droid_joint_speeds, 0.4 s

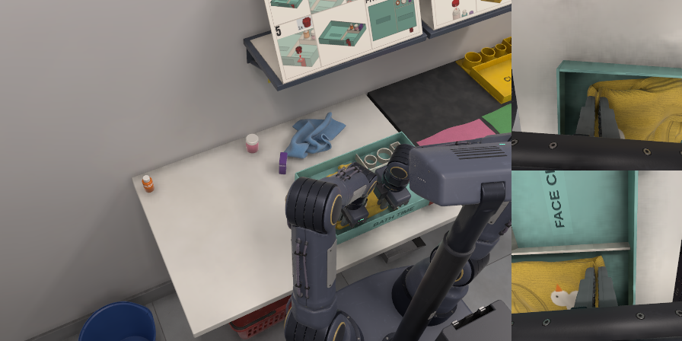R joints -17 6 -2 131 -31 45 -53, 327 -178 37, 13 0 -99, -99 1 -13, 4. L joints -52 33 -4 112 -22 48 -26, 328 -48 37, 12 -1 -99, 99 0 12, 5. Torso joints 406. Base. Camera -292 483 1274, 57 -25 -79, -43 -90 -2

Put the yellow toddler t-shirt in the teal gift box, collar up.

[0.03, 0.04, 0.00, -0.03, 0.08, 0.05, -0.08, 0.83, 0.04, 0.03, 0.03, -0.04, 0.06, 0.06, -0.05, 0.82, 0.000, 0.000, 0.000, 0.000]
